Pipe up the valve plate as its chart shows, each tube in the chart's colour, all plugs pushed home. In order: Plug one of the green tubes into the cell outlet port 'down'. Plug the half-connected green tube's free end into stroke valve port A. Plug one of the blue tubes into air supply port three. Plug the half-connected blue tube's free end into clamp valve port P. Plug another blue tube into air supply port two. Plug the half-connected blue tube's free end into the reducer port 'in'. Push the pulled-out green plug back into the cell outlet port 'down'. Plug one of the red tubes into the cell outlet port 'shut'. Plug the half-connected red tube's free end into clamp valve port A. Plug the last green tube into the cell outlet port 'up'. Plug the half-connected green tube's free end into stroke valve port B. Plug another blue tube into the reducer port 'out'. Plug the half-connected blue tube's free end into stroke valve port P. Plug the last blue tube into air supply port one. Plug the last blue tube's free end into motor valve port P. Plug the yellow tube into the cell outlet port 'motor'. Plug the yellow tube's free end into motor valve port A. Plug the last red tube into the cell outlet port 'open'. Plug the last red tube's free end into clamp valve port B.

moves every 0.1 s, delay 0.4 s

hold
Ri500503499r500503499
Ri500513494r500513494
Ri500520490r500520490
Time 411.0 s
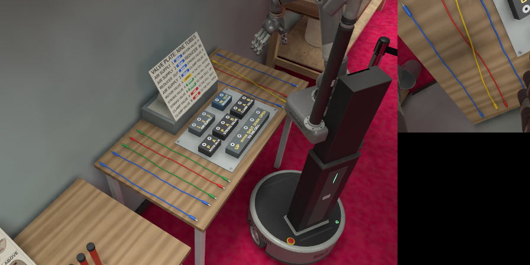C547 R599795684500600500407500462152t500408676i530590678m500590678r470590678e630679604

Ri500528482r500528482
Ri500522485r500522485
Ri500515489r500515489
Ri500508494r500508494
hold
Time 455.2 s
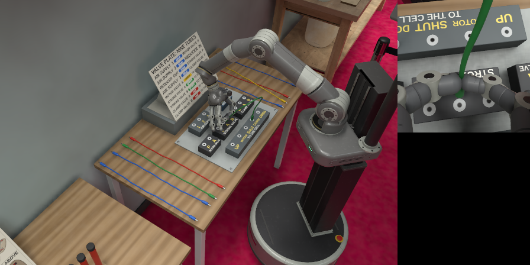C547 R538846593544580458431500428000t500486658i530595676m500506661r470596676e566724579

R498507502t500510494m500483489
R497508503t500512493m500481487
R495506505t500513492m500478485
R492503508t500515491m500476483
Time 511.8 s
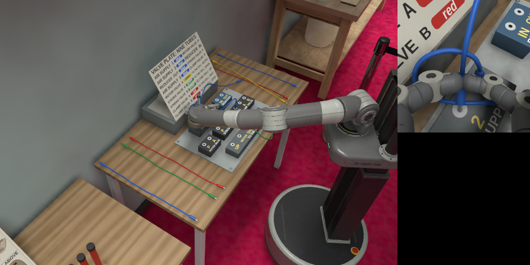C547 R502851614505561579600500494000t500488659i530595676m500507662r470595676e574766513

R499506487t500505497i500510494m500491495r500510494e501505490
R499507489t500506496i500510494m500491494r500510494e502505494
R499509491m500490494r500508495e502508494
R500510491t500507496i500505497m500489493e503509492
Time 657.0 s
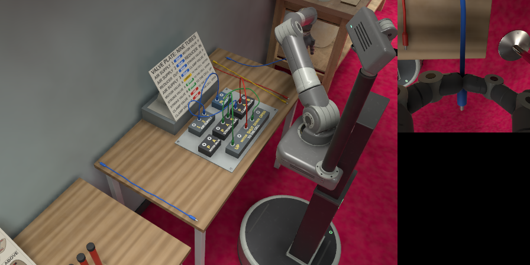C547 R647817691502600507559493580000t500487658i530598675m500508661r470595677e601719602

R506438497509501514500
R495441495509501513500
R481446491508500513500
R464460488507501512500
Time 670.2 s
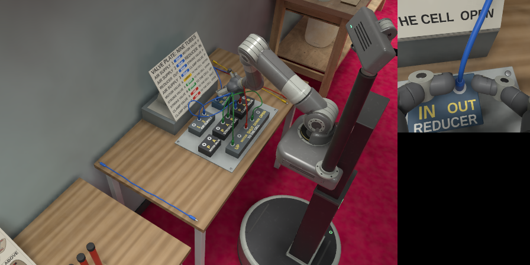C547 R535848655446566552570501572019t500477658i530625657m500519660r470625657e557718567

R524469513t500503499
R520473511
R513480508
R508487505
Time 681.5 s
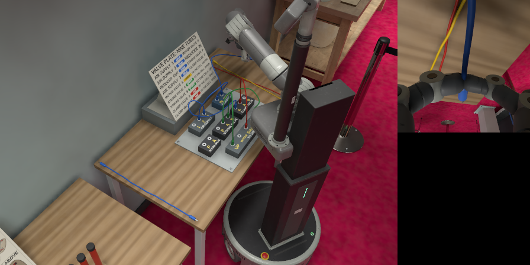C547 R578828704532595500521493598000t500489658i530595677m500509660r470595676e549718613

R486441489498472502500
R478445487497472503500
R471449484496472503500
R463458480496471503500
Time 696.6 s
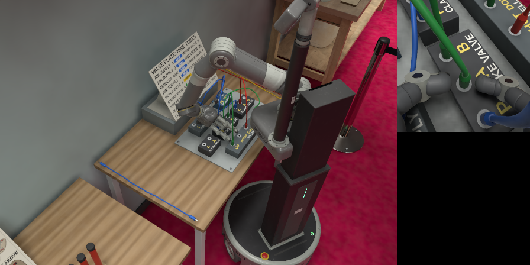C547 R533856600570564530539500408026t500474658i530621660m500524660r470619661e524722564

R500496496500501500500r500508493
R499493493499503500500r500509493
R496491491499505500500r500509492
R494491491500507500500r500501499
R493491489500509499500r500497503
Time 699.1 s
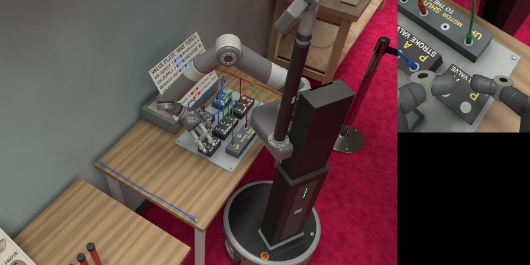C547 R514836564574568501501500400015t500479658i530625657m500518660r470625657e529714558

R492497504501519504500
R492497504501524505500
R492497505501526506500
R493496505502526506500i500503497e512487512
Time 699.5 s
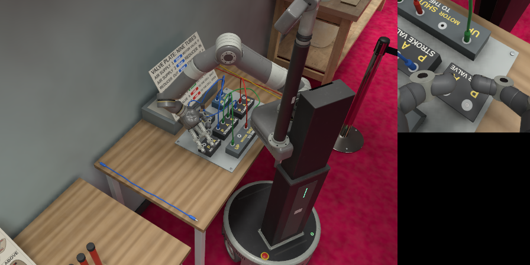C547 R513835564571570493491500400016t500479658i530623659m500518660r470625657e529713561

R493496504503526506500e513486508
R493497503503527506500e514485508
R493496504503527505500
R493496504504526505500
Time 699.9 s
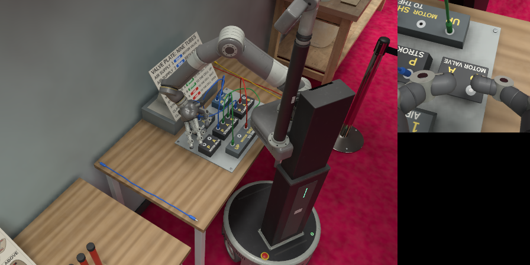C547 R509834566559576470454501411016t500479658i530623659m500518660r470625657e533709567

R493497503505526504500
R493497502505526504500
R493496503505526504500
R493496503505525503500e515486492
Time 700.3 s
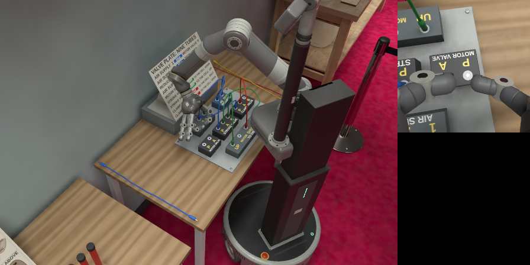C547 R505833567537581455422501437016t500479658i530622659m500518660r470625657e539703570

R493497502505522502500
R492497501504518501500
R490496502502511501500
R489496503501505501500
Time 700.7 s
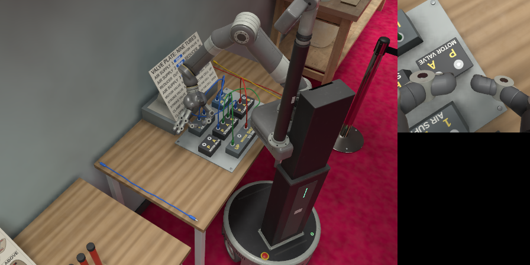C547 R501831568514586452404500472016t500479658i530622659m500518660r470625657e546696568

R492498502
hold
hold
hold
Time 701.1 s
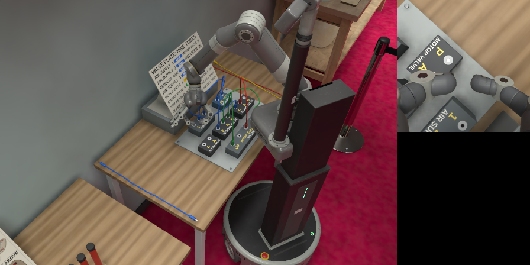C547 R497830569504588453400500491016t500479658i530622659m500518660r470625657e549694567

B498500504
B493500514
B487500528
R500499497 B480499542
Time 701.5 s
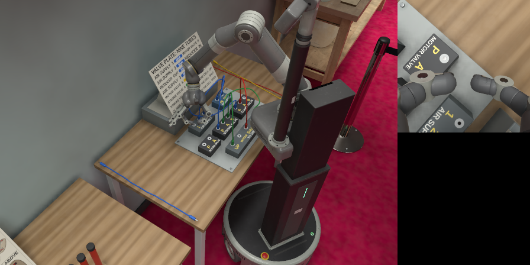C547 R496830569504588453400500491016t500479658i530622659m500518660r470625657e548694567

B473499555
B469498564
R501500498 B466498570
B465498571
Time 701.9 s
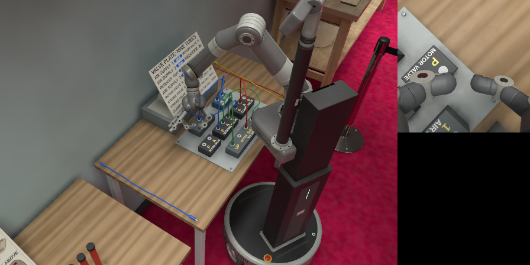C547 R497830555508588453401500484016t500479658i530622659m500518660r470625657e549694557

B465498571
B467498569
B470498562
B474498552
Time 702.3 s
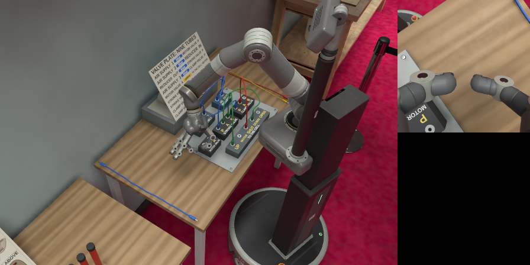C547 R504830518517588456407500464016t500479658i530622659m500518660r470625657e555694530

B480499539
R500500502 B487499524
R499500503 B495499510
R498500503
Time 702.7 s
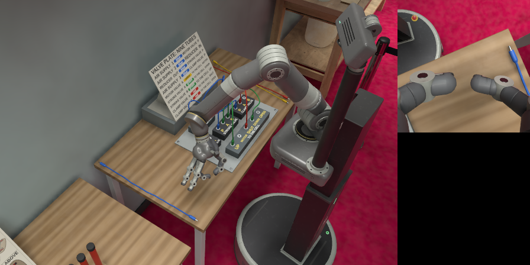C547 R518830485525589461416500447016t500479658i530622659m500518660r470625657e565694507

hold
hold
hold
R500486500503506502500 B500500500
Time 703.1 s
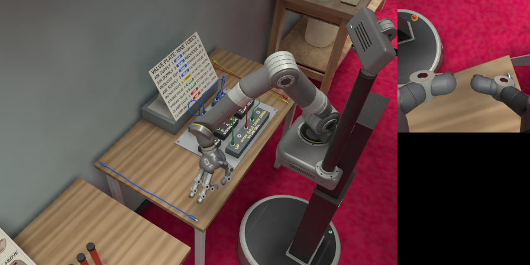C547 R522830479527589462418500443016t500479658i530622659m500518660r470625657e568694503

R498471500505513503500
R499458499508519504500
R499453498510523504500
R498453497511524504500
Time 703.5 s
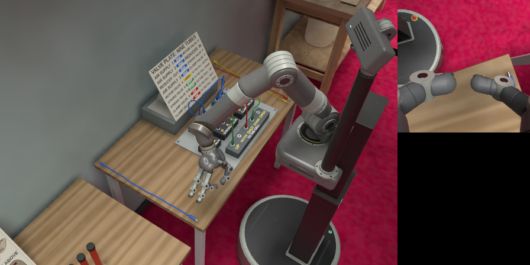C547 R521828479524589462416500446016t500479658i530622659m500518660r470625657e571693503

R498456498511524503500
R497458498510525501500
R494459497510525500500
R491460495510525499500
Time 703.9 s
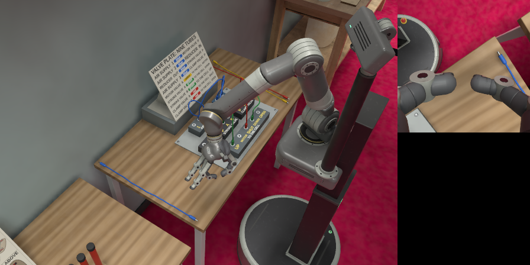C547 R520808478507595470403500477016t500479658i530622659m500518660r470625657e592681506

R487461494509526498500
R481465493509527497500
R475470490508527497500e489507475
R469480488508527496500
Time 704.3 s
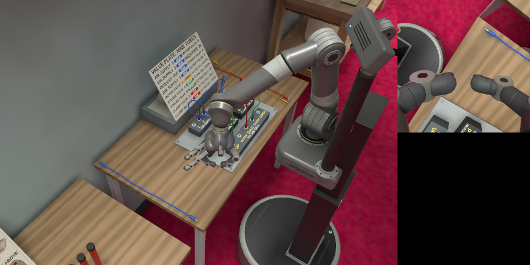C547 R518790477497598483401500516016t500479658i530622659m500518660r470625657e605677510

R465490486507526496500
R463503487506527496500
R464513488504527496500
R470524491503527496500
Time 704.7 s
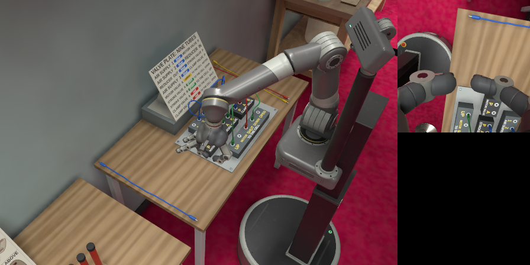C547 R507777474498600496416500555016t500479658i530622659m500518660r470625657e600679501

R478533493503528496500
R485539495502528497500
R490541497501527498500
R495542500500527498500e485522482
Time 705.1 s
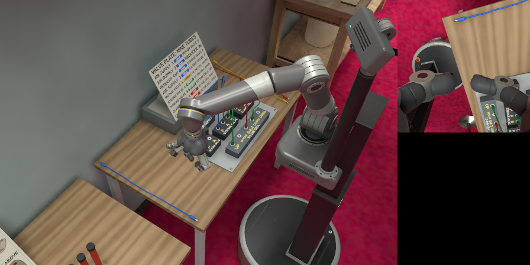C547 R492782469505600503446500584016t500479658i530622659m500518660r470625657e584691485

R498544501500528498500
R499546501500528498500
R500547501499528499500
R500549501499527500500
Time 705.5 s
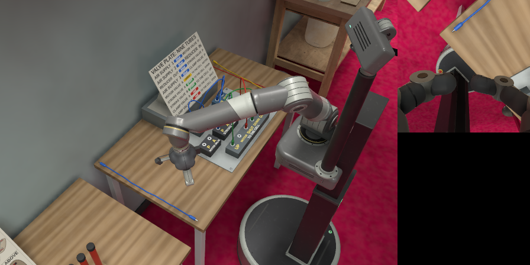C547 R488800467511599502486500599016t500479658i530622659m500518660r470625657e574703476

R501552501500527500500
R501550500500523501500
R500545500500518501500
R501534501500511501500
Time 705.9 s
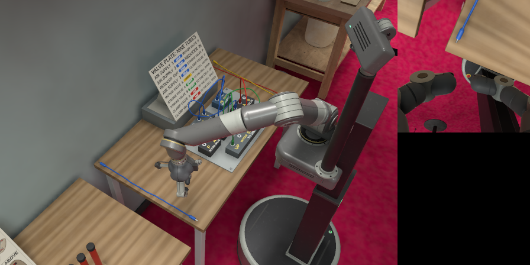C547 R487821467514599496530500596016t500479658i530622659m500518660r470625657e568713470

R501524501
R500513500e498508496
Re500504497
hold
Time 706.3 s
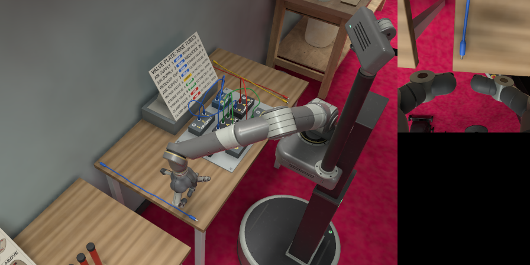C547 R487841467512599493555499583016t500479658i530622659m500518660r470625657e564722465

hold
R501513500498503496500
R501527499497507492500
R499537500496511489500
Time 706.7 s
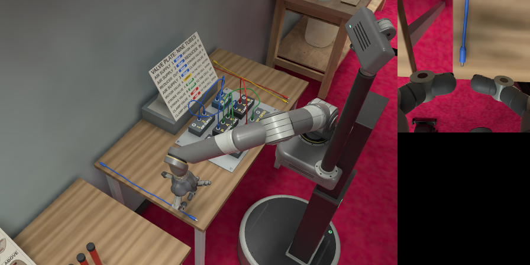C547 R487844467512599493555500583016t500479658i530622659m500518660r470625657e563724464

R499538500494512488500
R501538501494511489500
R501535501495509492500
R500528500497505496500
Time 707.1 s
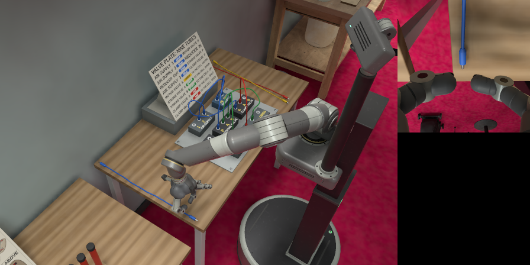C547 R488854467521597487563496577016t500479658i530622659m500518660r470625657e556733466

R500519500t500504500i500502498m500496500
R501510500t500505500m500495500
Rm500495500
Rt500503501i500503497m500495500
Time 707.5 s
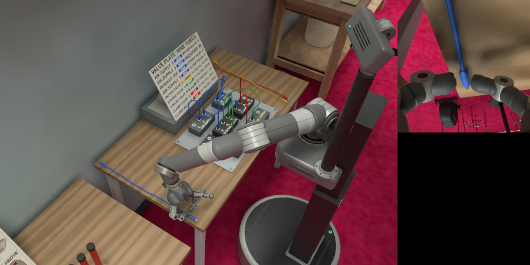C547 R488869467531592478572492569016t500479658i530622659m500518660r470625657e546747472

Rt500503501m500495500
Rm500495500
Rt500503501m500498500
Rt500504500m500500499
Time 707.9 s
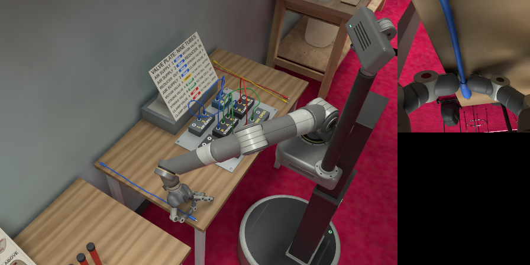C547 R488871466531592477572493569006t500484657i530622660m500513660r470625657e545748472

hold
Rt500504500
hold
Rt500504501
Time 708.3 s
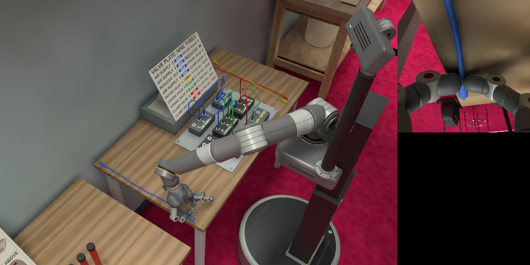C547 R488871466531592477572493569001t500486658i530622660m500511661r470625657e545748472

hold
Rt500504500
Rt500501500
Rt500505496i500501499m500488493r500498502
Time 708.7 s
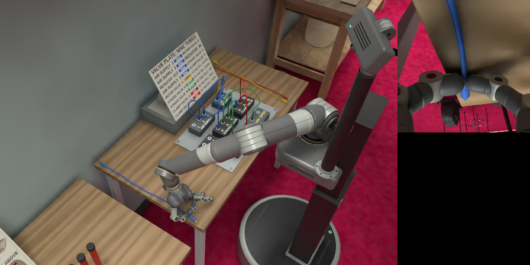C547 R488871466531592477572493569001t500489658i530622660m500513661r470625657e545748472

Rt500511492i500498502m500478486r500495504
Rt500516488i500494505m500471479r500491507
Rt500515489i500491507m500472480r500492507
Rt500515490i500490508r500492506
R500501500i500491507r500492506
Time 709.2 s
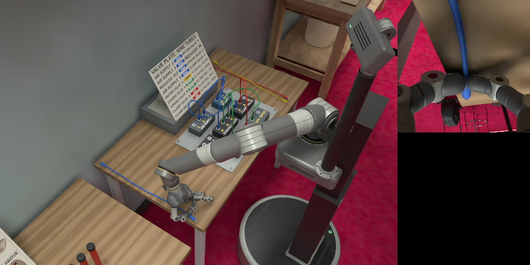C547 R488871466531592477572493569000t500490657i530622660m500513660r470624658e545748472

Rr500492505
Ri500489508r500492505
Rt500516490r500492505
Rr500492505
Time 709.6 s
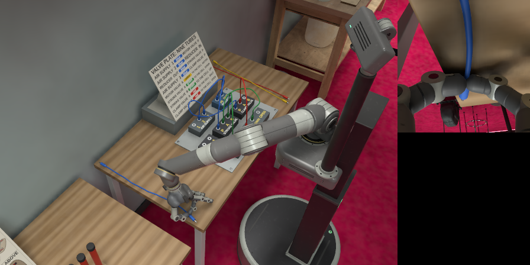C547 R488871467531592478572492569000t500491657i530620661m500512660r470614666e545749472

Rr500493504
R500500498t500516489i500492506m500471479r500496502
R500487498
R499470498r500498501e508478499
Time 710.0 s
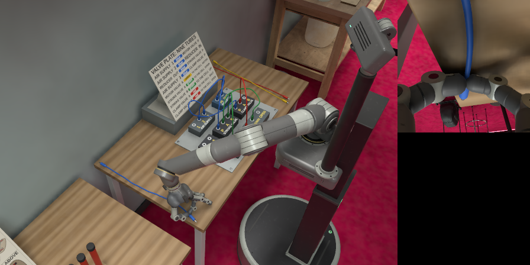C547 R488871467532592479572491569000t500491657i530616664m500512661r470605672e545749472

R499452499t500515490m500473481r500498501
R499440498t500512492i500499501m500477485r500497501
R498436498500501500500t500514491m500475482
R498436497500501500500t500515490m500472480
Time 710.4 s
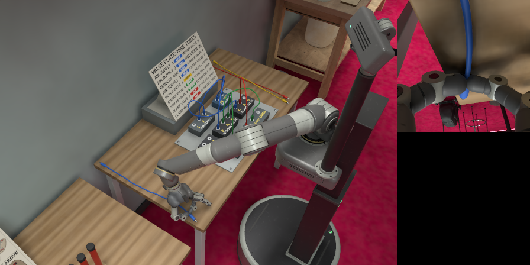C547 R488867466531592478572492569000t500491657i530609670m500512661r470599675e547744471

R498436496500500501500t500516489i500501499m500471479r500498501
R498436496501500501500
R498436497502501501500i500499500e517473504
R498436499502501501500i500497502r500499500e517475505
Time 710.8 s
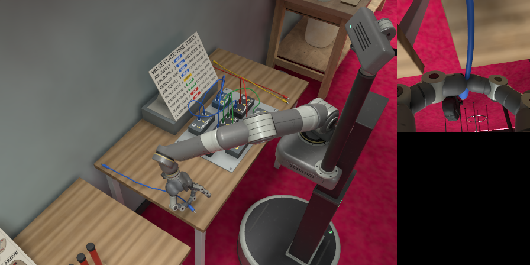C547 R487841466530593477573494568000t500491657i530607671m500512661r470596676e554727473

R498437505502501502500i500495503e515475510
R498440516503500503500e514475513
R499448531504500503500i500498501e513477515
R500459544504501504500i500499500
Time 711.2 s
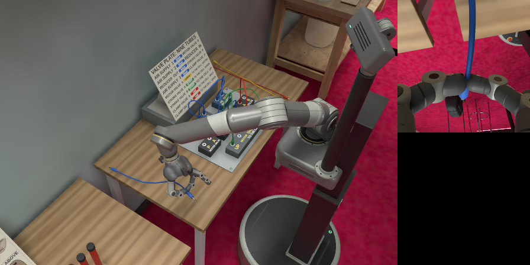C547 R486813464527594478574495567000t500491657i530606671m500512661r470595677e562714475

R500473554505501505500i500499500
R500484560506501505500i500498501
R501492562507501506500i500496502
R501495563508500507500
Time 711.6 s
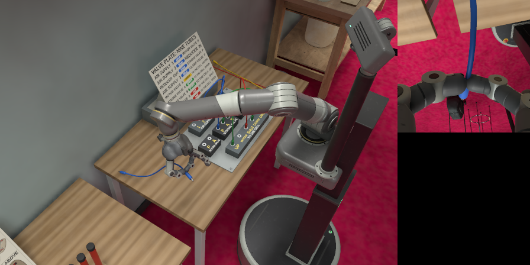C547 R486789474521596482575496566000t500491657i530602673m500512661r470594676e569703482

R502495562509500508500
R502496563510501508500i500498501
R502496563511501509500t500517488m500471479
R501496562512501510500e514491503
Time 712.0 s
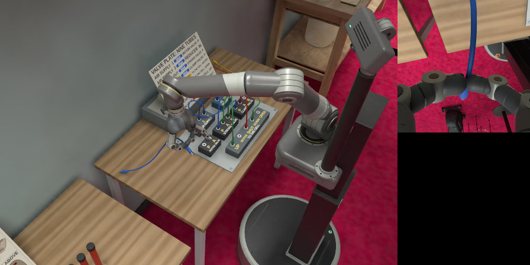C547 R486782500512599490576497565000t500491657i530600675m500512661r470594676e574696489

R502496561513501511500i500499500
R502496561514501511500
R502496562514501512500i500499500
R501497562514501512500i500498500
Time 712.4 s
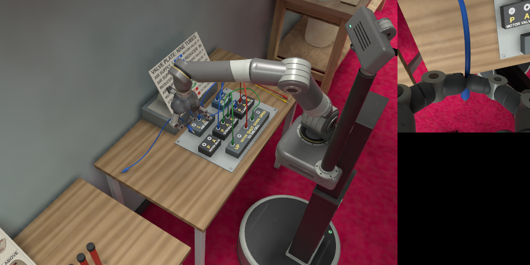C547 R487780529499600505577498564000t500491658i530597676m500512661r470594676e579691493

R501497562515501512500
R501497562515501513500
R502500562516501513500
R502506561516502513500
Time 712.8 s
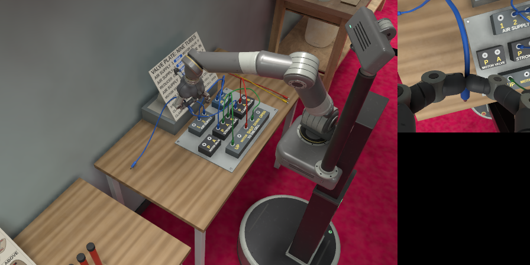C547 R487779556483596524578499562000t500491658i530596676m500511661r470594676e584687495

R501519554515501512500t500518487
R500532547514501512500
R500546535512501510500
R501557522509501507500
